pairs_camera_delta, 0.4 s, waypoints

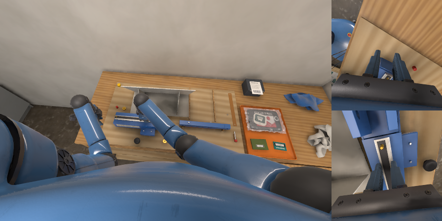R -121 53 889, 0 46 89, -10 88 -46, 22. L -404 65 855, 0 46 89, -26 -86 45, 31. Base. Camera 1711, 0 -46 -89

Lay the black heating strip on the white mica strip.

R: position x=+8 y=-19 z=-41 rotation rx=-0.1 ry=+0.5 rz=+0.8 | L: position x=+0 y=+0 z=+0 | base forward=+0 left=+0 turn_left=+0.0
